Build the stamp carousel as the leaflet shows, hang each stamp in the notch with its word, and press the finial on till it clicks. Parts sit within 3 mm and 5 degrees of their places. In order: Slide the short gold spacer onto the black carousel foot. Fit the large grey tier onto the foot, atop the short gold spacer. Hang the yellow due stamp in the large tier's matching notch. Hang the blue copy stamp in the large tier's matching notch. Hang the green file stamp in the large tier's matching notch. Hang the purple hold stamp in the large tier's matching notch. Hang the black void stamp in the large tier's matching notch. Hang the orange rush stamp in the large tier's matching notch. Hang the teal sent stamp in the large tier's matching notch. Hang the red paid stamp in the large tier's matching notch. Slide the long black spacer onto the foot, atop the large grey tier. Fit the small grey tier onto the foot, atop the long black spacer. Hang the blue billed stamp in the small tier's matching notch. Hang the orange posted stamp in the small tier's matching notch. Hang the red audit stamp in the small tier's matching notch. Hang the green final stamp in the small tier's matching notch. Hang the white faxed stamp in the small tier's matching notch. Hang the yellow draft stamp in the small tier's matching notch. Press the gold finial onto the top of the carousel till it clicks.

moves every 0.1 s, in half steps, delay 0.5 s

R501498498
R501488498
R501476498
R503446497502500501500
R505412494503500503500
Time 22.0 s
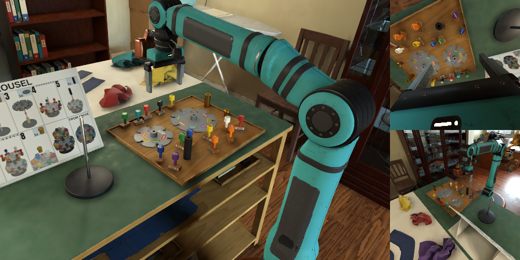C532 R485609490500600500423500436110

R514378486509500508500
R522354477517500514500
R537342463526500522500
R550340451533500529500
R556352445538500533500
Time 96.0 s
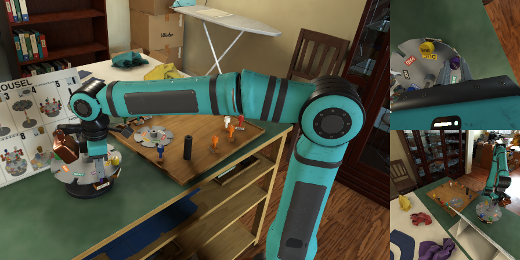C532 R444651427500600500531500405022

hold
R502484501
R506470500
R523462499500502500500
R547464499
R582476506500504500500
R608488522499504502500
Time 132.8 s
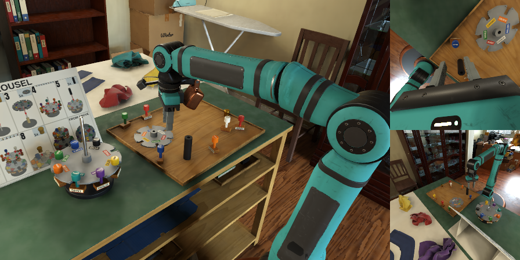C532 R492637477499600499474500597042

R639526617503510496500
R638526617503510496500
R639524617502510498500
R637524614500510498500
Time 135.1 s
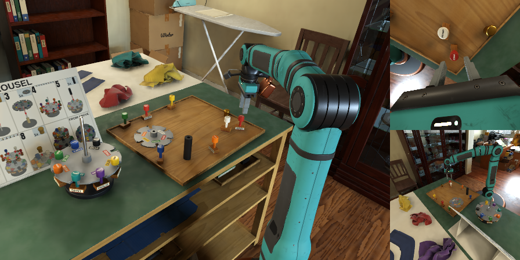C532 R563651538500600500490500599042

R498534496
R498546496
R498546496
R498538496
R498524496
R500514498
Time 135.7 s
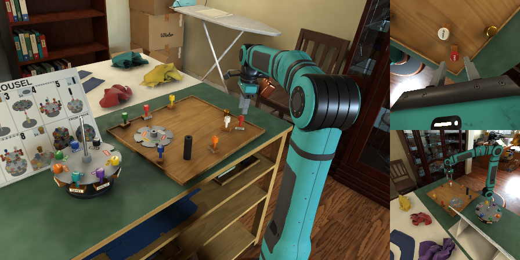C532 R562652538500600500490500599042

hold
hold
hold
R498498496500500500460
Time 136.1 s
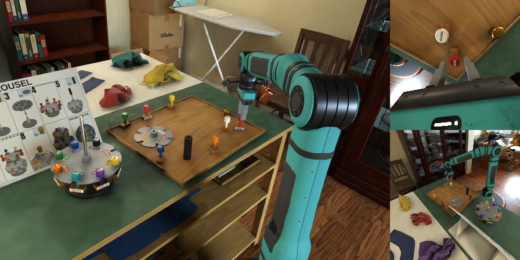C532 R562659538500600500490500599042

R498498496500500500460
R498496496500500500462
R500496498
hold
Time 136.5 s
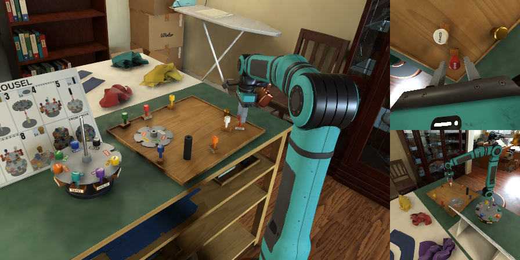C532 R562661538500600500490500599042

hold
hold
hold
hold
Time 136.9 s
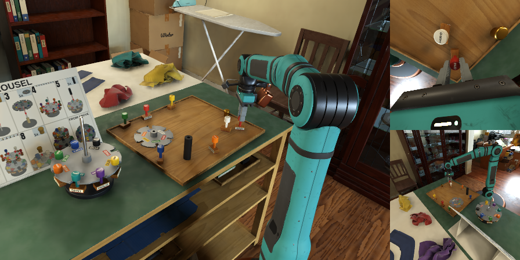C532 R562661537500600500490500599022

hold
R500484498
R500468498
R498434496
R495404493500498500500
R480380484500488500500
R459374470500474500500
R428396447500454500500
R400426428500436500500
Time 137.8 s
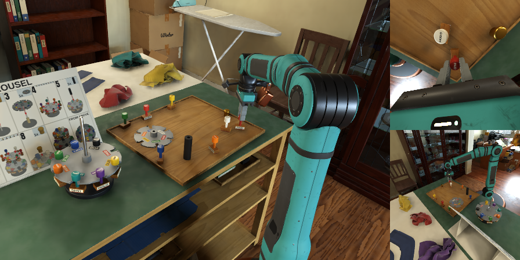C532 R562659538500600500490500599022

R377462414500424500500
R366488406500416500500
R361502403499414502500
R360508402499412502500
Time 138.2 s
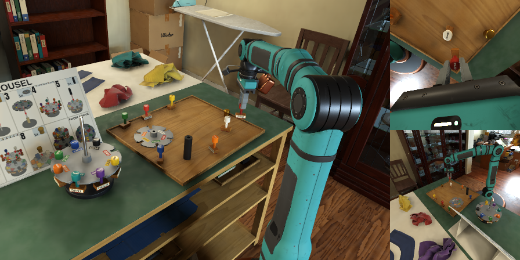C532 R560644536500600500485500599022

R359508401499412502500
R360508401499412501500
R360508401500412503500
R360510402499412503500
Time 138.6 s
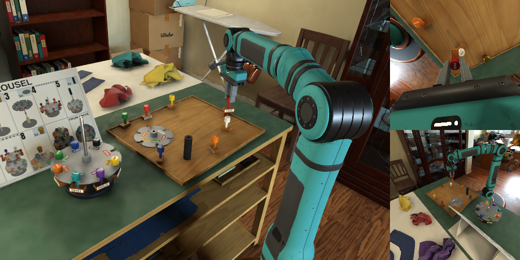C532 R543635525501600500450500587022

R361510403499412503500
R360510403499412503500
R359510402498412502500
R360510401498412502500
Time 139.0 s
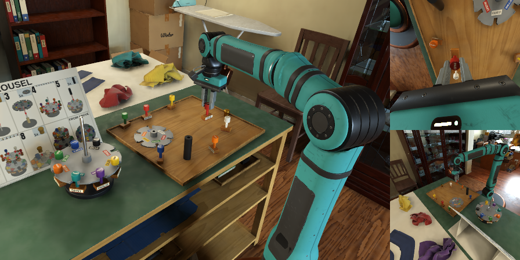C532 R521636510501600500416501554022

R358510403498412502500
R358510403498412502500
R360508405498412501500
R365510407499414502500
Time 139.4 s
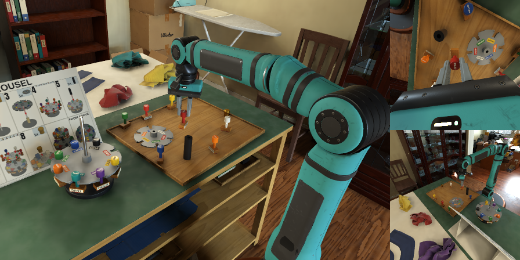C532 R499637495501600501400501510022

R383520418499426502500
R405530433499440502500
R438538456499460501500
R467540474
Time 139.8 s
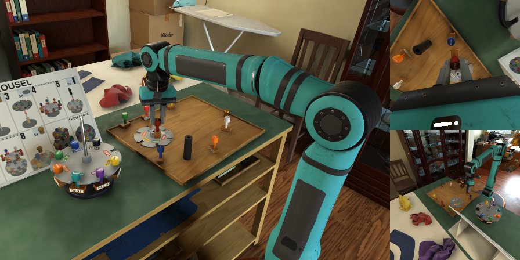C532 R477639480501600501407501463022

R485530489498490501500
hold
hold
hold
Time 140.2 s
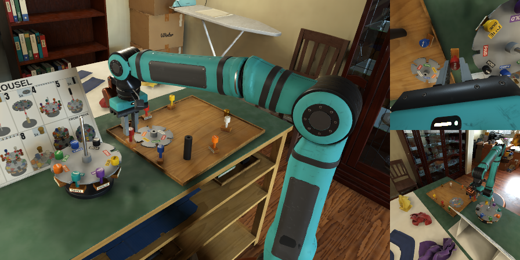C532 R458642467501600501431501428022

hold
hold
hold
R506496501
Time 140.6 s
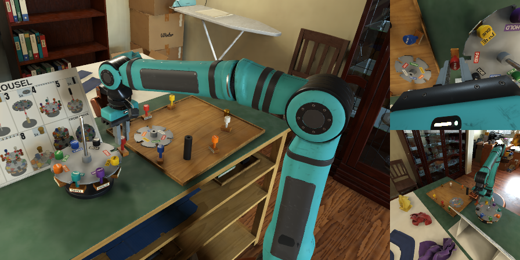C532 R453647463500600500438500421022

hold
hold
R503498500
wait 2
R496502495
R490506487
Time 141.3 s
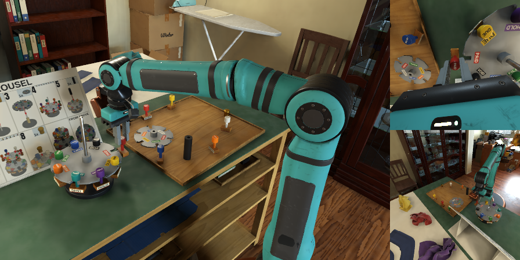C532 R453647464500600500438500421022

R480510480
R473510475
R472508474
R473506473
R481508479
R486510486
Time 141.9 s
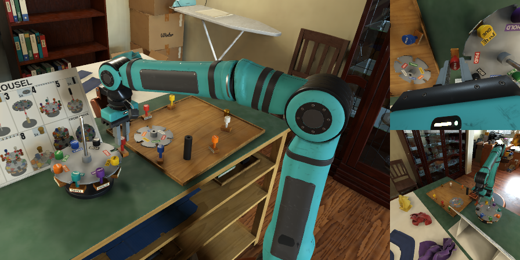C532 R453648463500600500438500421022

hold
hold
hold
hold
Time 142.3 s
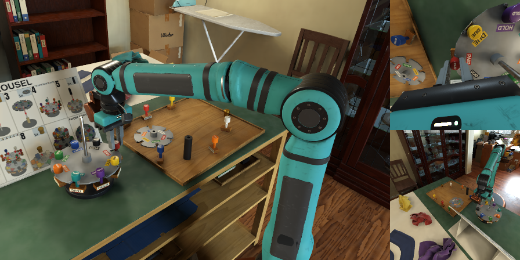C532 R448650459500600500438500421022

R503498500500498500520
hold
hold
hold
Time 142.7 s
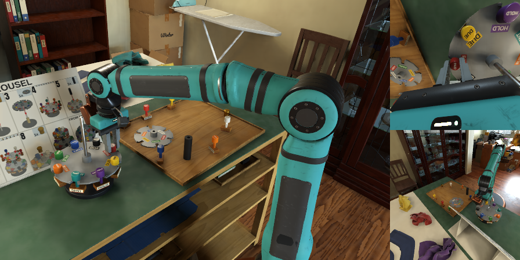C532 R446651458500600500438500421022

hold
hold
R502486499
R504470499
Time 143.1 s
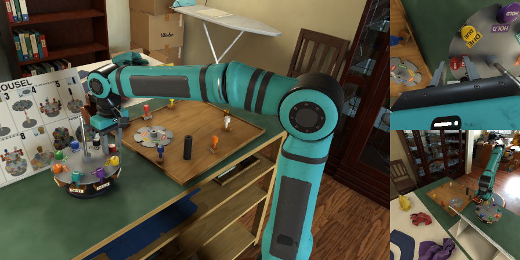C532 R446651458500600500439500421042

R515448503
R533436510
R564444524
R595464535
R624484546
R642500552
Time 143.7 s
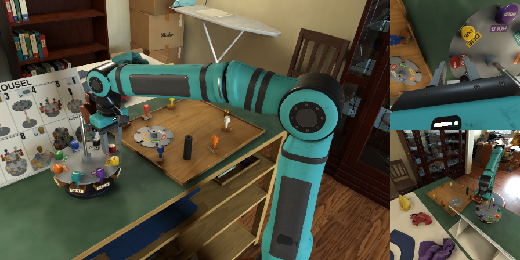C532 R446649458500600500439500421042

R650504556500498500500
R654508558
R656508559
R655510558502498499500
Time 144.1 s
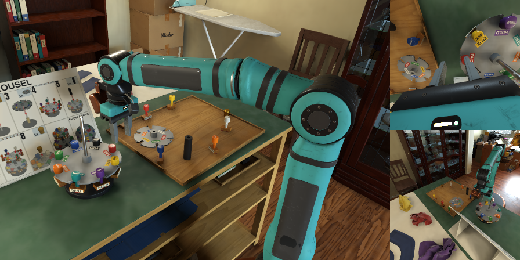C532 R456641461500600500439500421042

R644508554
R628508546
R598506537
R569502526
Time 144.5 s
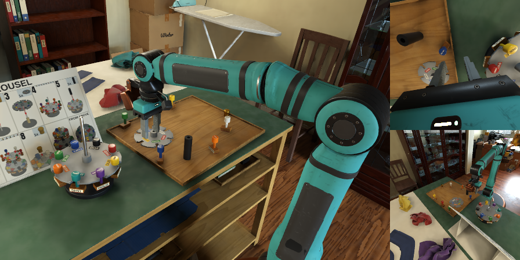C532 R479642470499600499439499420042

R539500516
R519500506
hold
hold
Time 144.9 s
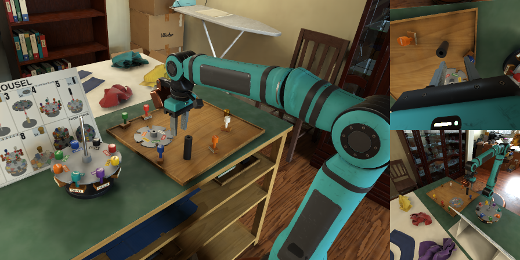C532 R501644479499600499440499420042

hold
hold
hold
hold
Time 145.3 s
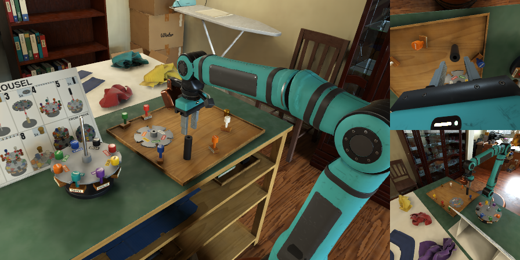C532 R507644481500600500440500420042

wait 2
R500510497
R500524497
R500544497
R500556500
R502556499
R502548499
R500530497
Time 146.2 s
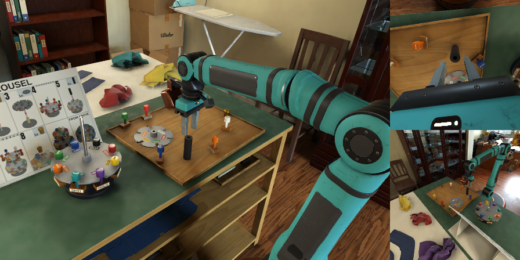C532 R507645481500600500440500420042

R500518497
hold
R502502499
hold
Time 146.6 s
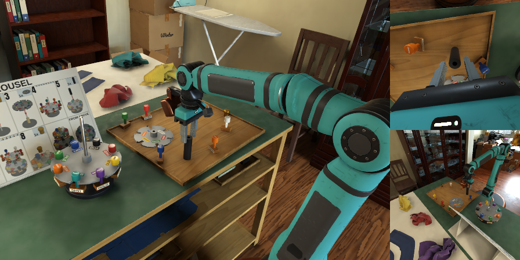C532 R507653481500600500440500420042

R502498499500500500460
R502498499500500500460
R502498499500500500473
hold
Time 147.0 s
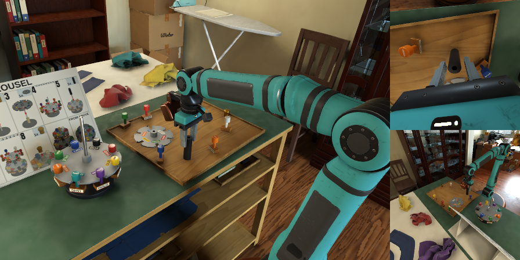C532 R507657481500600500440500420042

hold
hold
R502484499
R500466500
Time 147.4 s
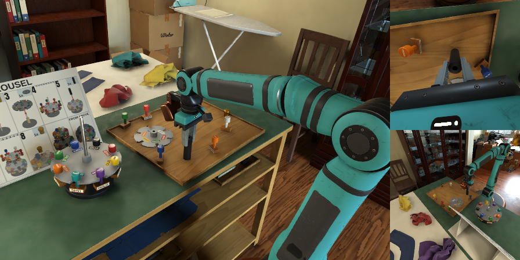C532 R507657481500600500440500420027

R499432498
R494400495
R478372487
R458358477500498500500
R428364464
R403380450
R382400441500498500500
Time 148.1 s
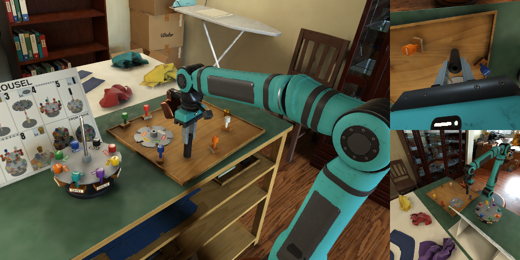C532 R507653481500600500440500420027

R369416433
R363424429498496501500
R360428427
R358430427
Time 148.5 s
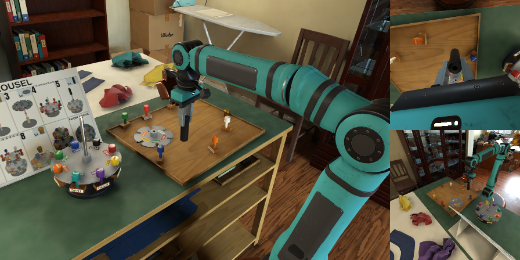C532 R502633479500600500440500420027

R357430427498498501500
R359430429
R359430428498498501500
R360430430498496501500
